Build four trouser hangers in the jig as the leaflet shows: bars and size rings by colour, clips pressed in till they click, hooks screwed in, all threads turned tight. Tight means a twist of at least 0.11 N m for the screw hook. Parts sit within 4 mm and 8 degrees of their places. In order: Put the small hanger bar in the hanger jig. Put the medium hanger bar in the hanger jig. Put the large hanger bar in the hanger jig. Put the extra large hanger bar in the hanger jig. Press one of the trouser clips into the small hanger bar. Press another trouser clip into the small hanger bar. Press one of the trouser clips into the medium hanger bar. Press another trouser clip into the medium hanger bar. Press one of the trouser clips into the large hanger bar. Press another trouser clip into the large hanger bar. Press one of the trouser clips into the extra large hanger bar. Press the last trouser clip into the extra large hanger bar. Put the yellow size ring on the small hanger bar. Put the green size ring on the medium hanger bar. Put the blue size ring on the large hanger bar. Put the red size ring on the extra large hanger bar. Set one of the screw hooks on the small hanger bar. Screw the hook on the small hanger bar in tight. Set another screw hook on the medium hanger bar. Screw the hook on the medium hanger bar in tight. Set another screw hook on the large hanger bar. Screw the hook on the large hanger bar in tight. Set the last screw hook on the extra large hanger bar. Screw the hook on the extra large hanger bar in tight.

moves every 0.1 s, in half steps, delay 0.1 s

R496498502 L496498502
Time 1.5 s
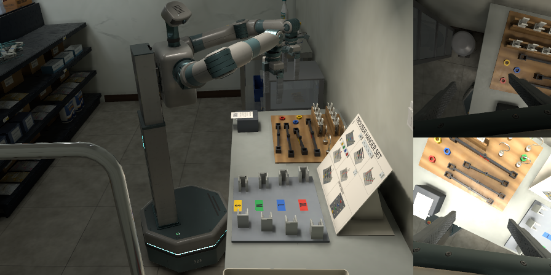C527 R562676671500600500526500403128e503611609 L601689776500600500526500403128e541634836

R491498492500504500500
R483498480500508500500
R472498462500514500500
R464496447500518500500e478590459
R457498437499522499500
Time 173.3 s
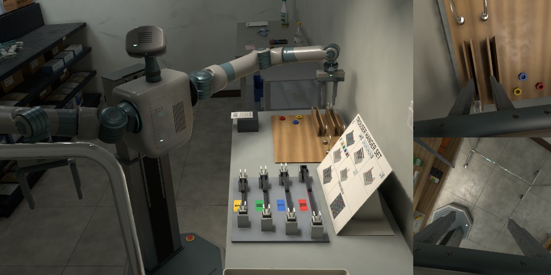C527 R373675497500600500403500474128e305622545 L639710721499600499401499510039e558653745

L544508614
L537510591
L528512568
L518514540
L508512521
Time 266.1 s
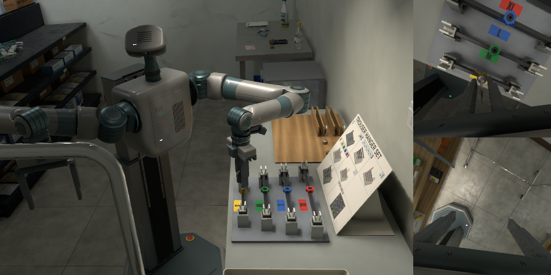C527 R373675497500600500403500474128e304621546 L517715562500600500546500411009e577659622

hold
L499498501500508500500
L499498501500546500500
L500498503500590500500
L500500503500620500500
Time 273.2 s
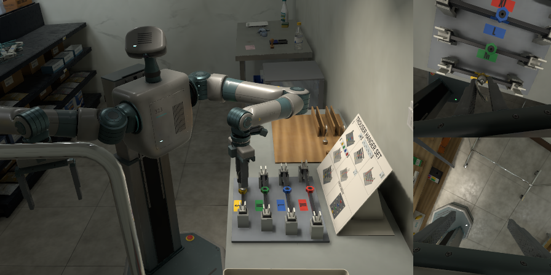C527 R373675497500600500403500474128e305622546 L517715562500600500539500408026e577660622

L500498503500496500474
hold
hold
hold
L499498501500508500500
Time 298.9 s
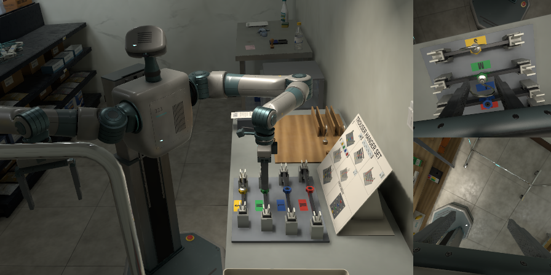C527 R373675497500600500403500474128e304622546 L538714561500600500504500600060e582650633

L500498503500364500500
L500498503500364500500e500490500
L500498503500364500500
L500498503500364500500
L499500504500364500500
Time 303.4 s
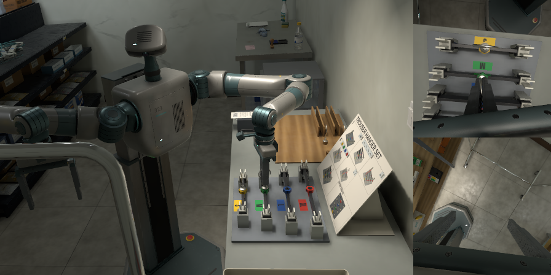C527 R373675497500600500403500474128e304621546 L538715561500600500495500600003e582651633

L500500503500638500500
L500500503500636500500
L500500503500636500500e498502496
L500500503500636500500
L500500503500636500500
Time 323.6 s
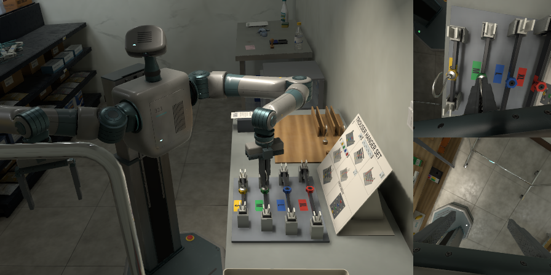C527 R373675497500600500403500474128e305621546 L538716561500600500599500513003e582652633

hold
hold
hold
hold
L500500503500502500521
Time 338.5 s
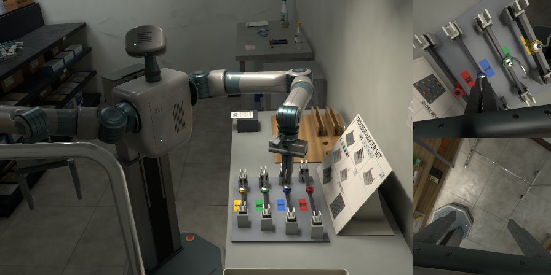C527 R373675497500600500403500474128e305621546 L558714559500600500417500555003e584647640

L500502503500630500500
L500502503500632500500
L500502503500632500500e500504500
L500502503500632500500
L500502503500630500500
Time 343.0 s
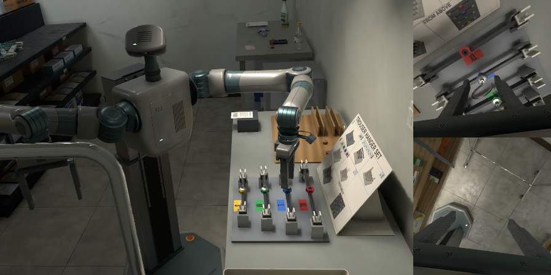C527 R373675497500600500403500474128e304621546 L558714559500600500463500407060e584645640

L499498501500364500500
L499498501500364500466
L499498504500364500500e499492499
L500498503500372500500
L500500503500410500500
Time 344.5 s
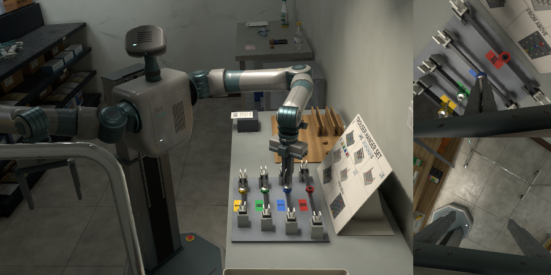C527 R373675497500600500403500474128e304621546 L558714559500600500572500431003e584643640

L500500503500632500500e500504497
L500498503500636500500
L500498503500636500500
L500500503500636500500
L500500503500636500500e500508497
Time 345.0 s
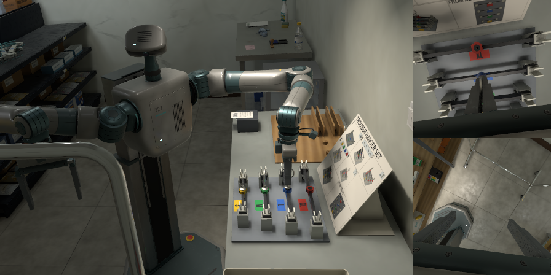C527 R373675497500600500403500474128e304621546 L558714559500600500481500402003e584645640

L499500501500636500500
L499500501500636500500
L499500501500636500500e500504500
L500500503500636500500
L500500503500636500500
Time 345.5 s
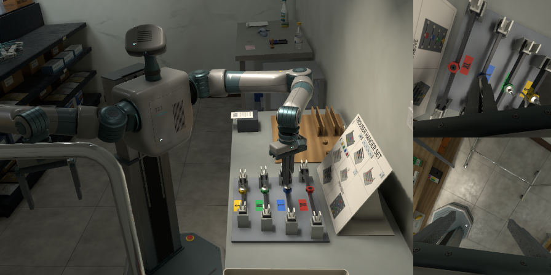C527 R373675497500600500403500474128e304620546 L558714559500600500406500465003e584646640

L500500503500636500500e500504500
L499500501500636500500
L499500501500636500500
L499500501500636500500
L499500501500638500500e500504497
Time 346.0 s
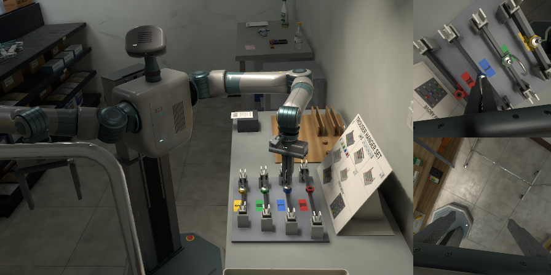C527 R373675497500600500403500474128e305621546 L558715559500600500422500562003e584647640

L500500503500638500500
L500500503500636500500
L500500503500636500500
L500500503500636500500e500504500
L500500503500636500500
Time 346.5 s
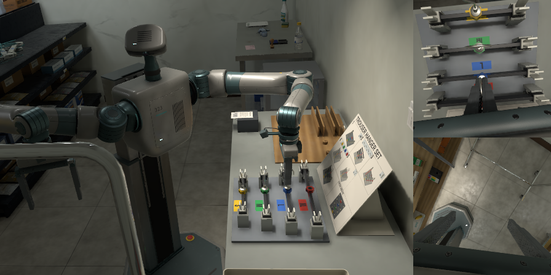C527 R373675497500600500403500474128e304620546 L558715559500600500513500599003e584649640

L500500503500636500500
L500500503500636500500e500502500
L500500503500636500500
L500500503500636500500
L500500503500628500500
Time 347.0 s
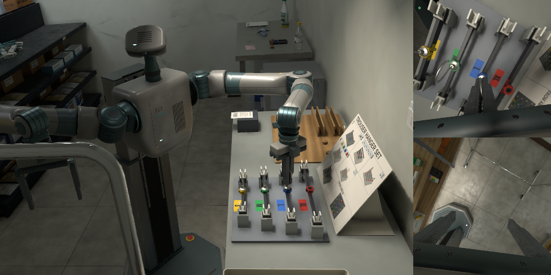C527 R373675497500600500403500474128e304621546 L558715559500600500592500540003e584649640

L499500504500590500500e500500500
L499500504500548500500
hold
hold
hold
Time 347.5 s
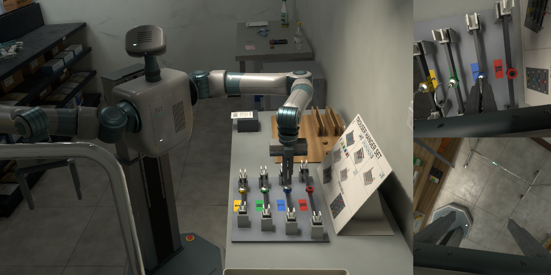C527 R373675497500600500403500474128e304621546 L558715559500600500600500490003e584649640

hold
L500500503499500501519
hold
hold
hold
L499498501500474500538
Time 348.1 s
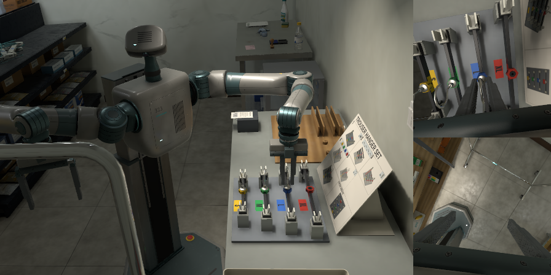C527 R373675497500600500403500474128e304621546 L558715559500600500600500490022e584650640

L499498501500432500500
L499498501500392500500
L500498503500372500500e500494500
L500498503500366500500
L500498503500364500500
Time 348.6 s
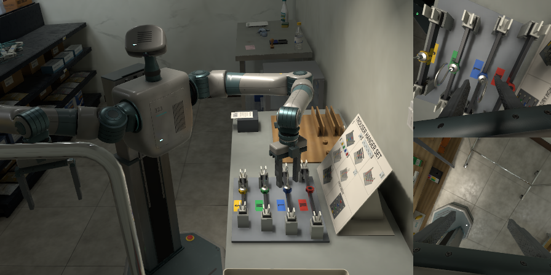C527 R373675497500600500403500474128e304621546 L558715559500600500586500551060e584650640

L500498503500364500500
L500498503500364500500e498494496
L500498503500364500500
L500498503500364500500
L499498504500364500500
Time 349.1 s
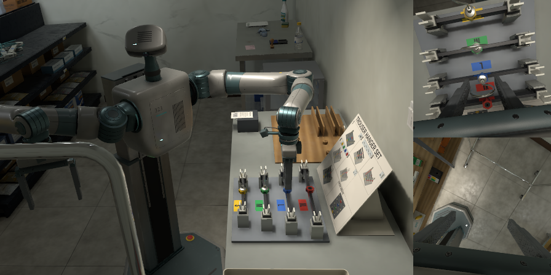C527 R373675497500600500403500474128e304621546 L558715559500600500501500600060e584648640

L500498503500364500500e498492496
L500498503500364500500
L500498503500364500500
L500498503500364500500
L500498503500364500500e498492496
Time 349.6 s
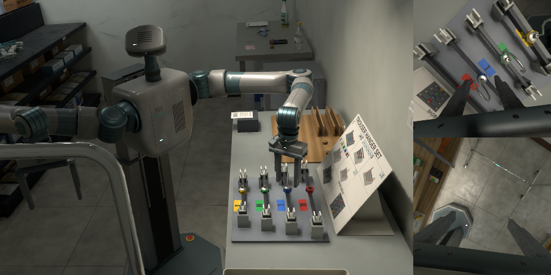C527 R373675497500600500403500474128e304621546 L558715559500600500415501552060e584647640

L499498501500364500500
L499498501499364501500
L499498504499364501500
L502498504500364500500e500498500
L500498503500364500500
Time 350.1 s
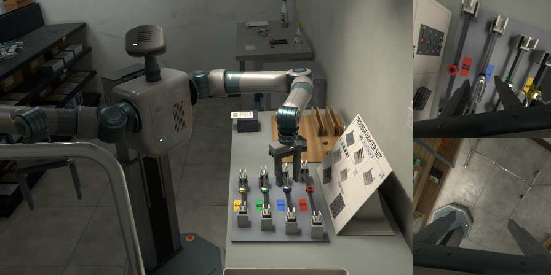C527 R373675497500600500403500474128e304621546 L558715559500600500411500454060e584647640

L500498503500364500500e498492496
L500500503499364501500
L500498503499364501500e499488499
L500498503499364501500
L499498501500364500500
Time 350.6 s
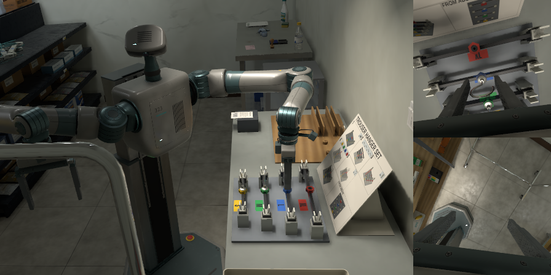C527 R373675497500600500403500474128e304621546 L558715559500600500494500400060e584645640

L497498503500364500466
L499498504500364500500e498494496
L500498503500390500500
L500498503500432500500
hold
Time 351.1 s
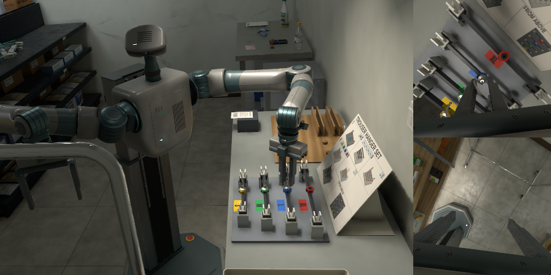C527 R373675497500600500403500474128e304621546 L558715559500600500577500436026e584643640

hold
L500498503499500501474
hold
hold
hold
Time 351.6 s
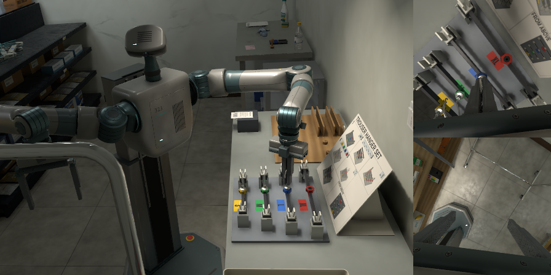C527 R373675497500600500403500474128e304621546 L558715559500600500581500442003e584644640

L500498503499524499500
L500498503499568499500
L500500503500608500500e500506497
L500500503500628500500
L500500503500634500500
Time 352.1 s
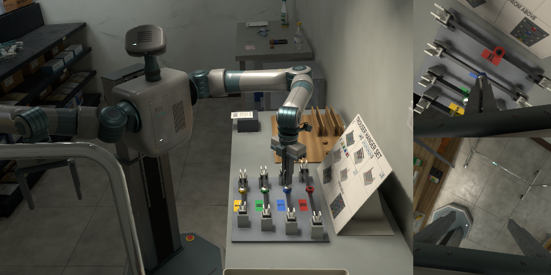C527 R373675497500600500403500474128e304621546 L558715559500600500550500413003e584644640

L500500503500636500500e500502500
L500500503500636500500
L500500503500636500500
L500500503500636500500
L500500503500636500500
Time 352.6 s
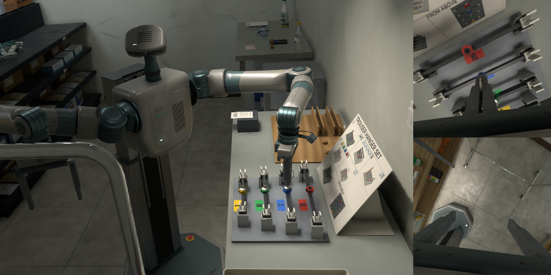C527 R373675497500600500403500474128e304621546 L558715559500600500452500412003e584645640

L500500503500636500500e500506497
L500500503500636500500
L499500501500636500500
L499500501500636500500e500502500
L499500501500636500500
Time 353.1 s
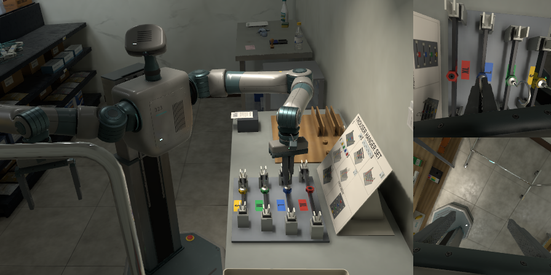C527 R373675497500600500403500474128e304620546 L558715559500600500400500495003e584647640

L499500501500636500500
L499500501500636500500
L499500501500636500500e500504500
L500500503500636500500
L500500503500636500500
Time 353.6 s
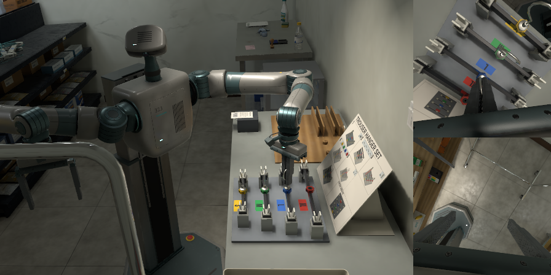C527 R373675497500600500403500474128e304621546 L558715559500600500444500583003e584648640

L500500503500636500500e500506497
L500500503500638500500
L500500503500638500500
L497500503500636500500e500502500
L497500503500636500500
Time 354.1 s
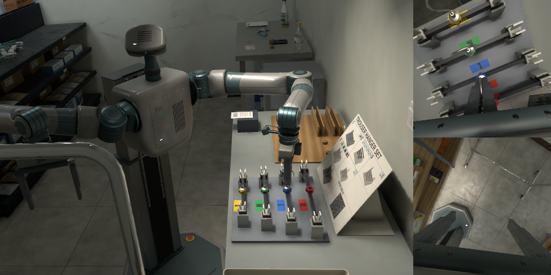C527 R373675497500600500403500474128e304620546 L558715559500600500543500590003e584649640

L499500504500636500500
L500500503500636500500e500502500
L500500503499636501500
L500500503500612500500
L500500503500568500500
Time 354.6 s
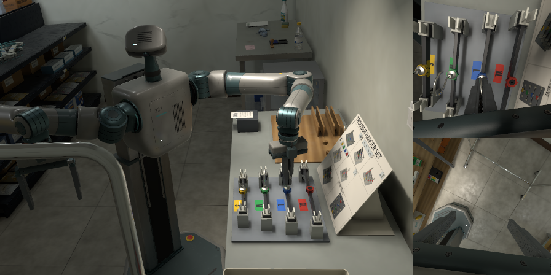C527 R373675497500600500403500474128e304621546 L558715559500600500599500511003e584649640

hold
hold
hold
hold
L500500503500500500519
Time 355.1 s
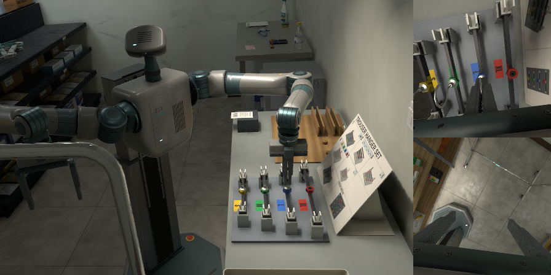C527 R373675497500600500403500474128e304621546 L558715559500600500600500491003e584650640

hold
hold
hold
L500498503500476500538
L500498503500432500500
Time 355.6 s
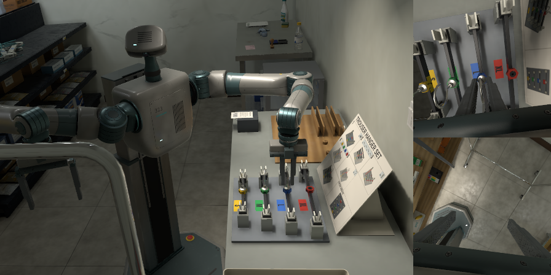C527 R373675497500600500403500474128e305621546 L558715559500600500600500491036e584650640

L500498503500392500500e500496500
L500498503499372499500
L500498503499366499500
L499498504500364500500e500498500
L500498503500364500500
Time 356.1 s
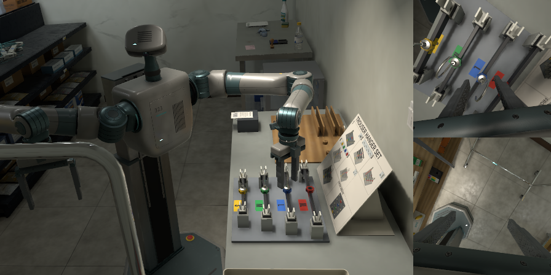C527 R373675497500600500403500474128e304621546 L558715559500600500574500567060e584649640

L500498503500364500500e498492496
L499498501500364500500
L499498501500364500500
L500498503500364500500
L500498503500364500500e500496500
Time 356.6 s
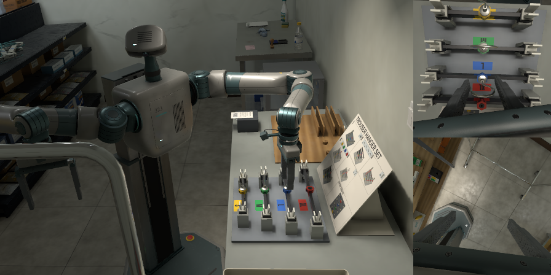C527 R373675497500600500403500474128e304621546 L558715559500600500480500598060e584649640

L499498504500364500500
L499498504500364500500
L500500503500364500500e498494496
L500500503500364500500
L500498503500364500500
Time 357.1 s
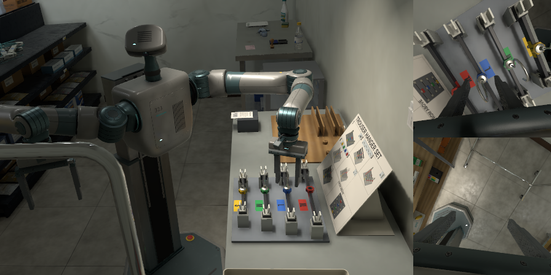C527 R373675497500600500403500474128e304621546 L558715559500600500406500534060e584648640

L500496503500364500500e498492496
L500498503500364500500
L500498503500364500500
L500500503500364500500
L500498503500364500500e498494496
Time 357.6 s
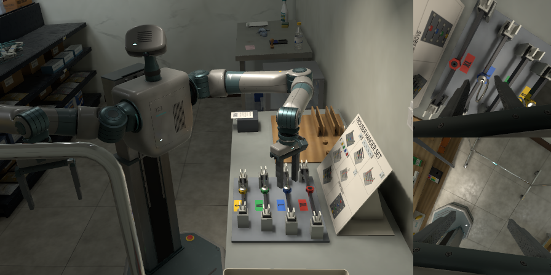C527 R373675497500600500403500474128e304621546 L558715559500600500422500437060e584647640

L500498503500364500500
L500498503500364500500
L497498503499364501500e500492503
L499498501499364501500
L500498503500364500466
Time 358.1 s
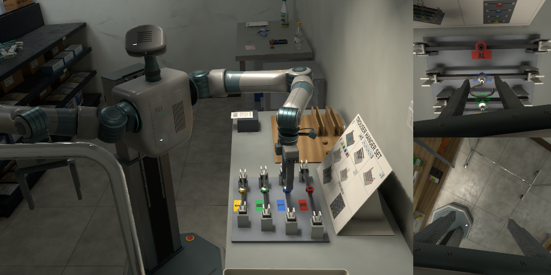C527 R373675497500600500403500474128e304621546 L558715559500600500514500401060e584645640

L500498503500364500500
L500498503500390500500
L500498503499432499500
hold
hold
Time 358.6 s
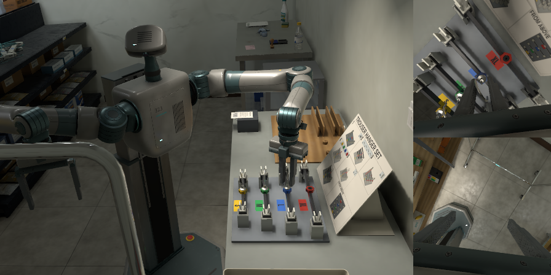C527 R373675497500600500403500474128e304621546 L558715559500600500581500441026e584645640

L500498503500500500474
hold
hold
hold
L500498503500524500500e500498500
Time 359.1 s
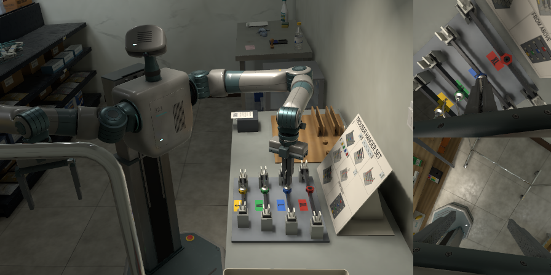C527 R373675497500600500403500474128e304621546 L558715559500600500581500442003e584645640

L499498504500568500500
L497498503500608500500e500500500
L499500501500628500500
L500498503500634500500
L500498503500636500500e500508497
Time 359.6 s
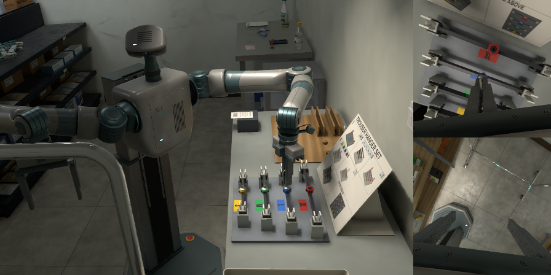C527 R373675497500600500403500474128e304621546 L558715559500600500532500405003e584645640

L500500503500636500500
L500498503500636500500
L500500503500636500500e500504500
L500500503500636500500
L500500503500636500500
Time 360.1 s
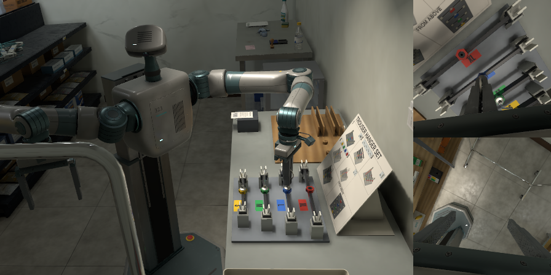C527 R373675497500600500403500474128e304621546 L558715559500600500443500418003e584646640

L500500503500636500500e500506497
L500500503500636500500
L500500503500636500500
L500500503500636500500e500502500
L500500503500636500500
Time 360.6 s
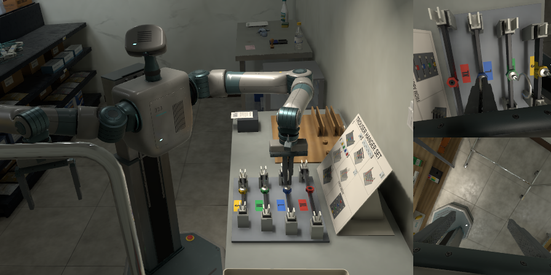C527 R373675497500600500403500474128e304621546 L558715559500600500401500516003e584648640

L500500503500636500500
L500500503500636500500
L500500503500636500500e500502500
L500500503500636500500
L500500503500636500500
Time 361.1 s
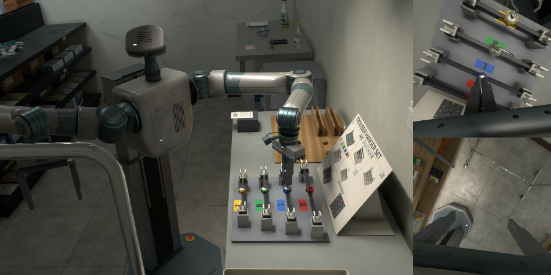C527 R373675497500600500403500474128e305621546 L558715559500600500462500593003e584649640

L500500503500638500500
L500500503500638500500e500504497
L500500503500636500500
L500500503500636500500
L500500503500636500500e500504500
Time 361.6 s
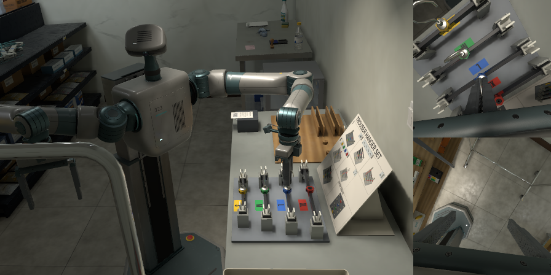C527 R373675497500600500403500474128e304620546 L558715559500600500560500580003e584649640

L500500503500636500500
L500500503500636500500
L500500503500612500500
L500500503500568500500e500498500
hold
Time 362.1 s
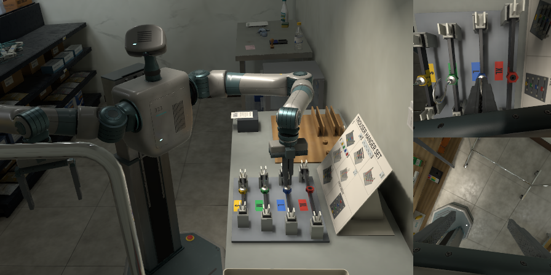C527 R373675497500600500403500474128e304621546 L558715559500600500600500497003e584650640

L500500503500508500500
hold
hold
L500500503500500500519
hold
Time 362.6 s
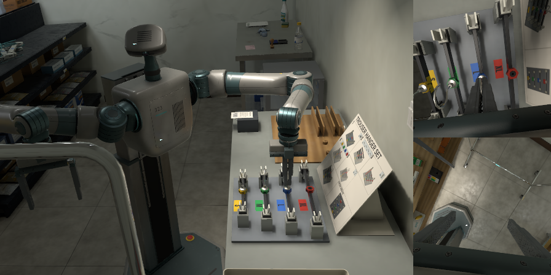C527 R373675497500600500403500474128e304620546 L558715559500600500600500490003e584650640

hold
hold
L499496501500492500538
L499496501500454500500
L500498503500410500500
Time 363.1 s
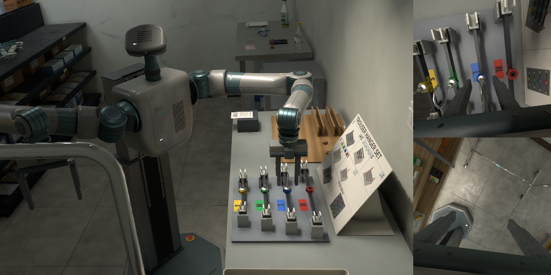C527 R373675497500600500403500474128e304620546 L558716559500600500600500493060e584650640

L500498503500380500500
L500498503500368500500e500498500
L500498503500364500500
L499498504500364500500e500492503
L499500504500364500500
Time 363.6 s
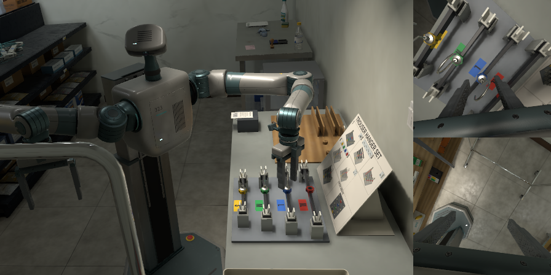C527 R373675497500600500403500474128e304620546 L558716559500600500567500574060e584650640

L500498503500364500500
L500498503500364500500
L500498503500364500500e500494500
L500500503500364500500
L499498501500364500500
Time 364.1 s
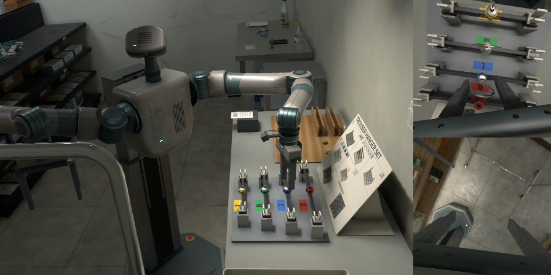C527 R373675497500600500403500474128e305621546 L558716559500600500471500596060e584649640

L499498501500364500500
L499498501500364500500e498492496
L500498503500364500500
L500498503500364500500
L499498504500364500500
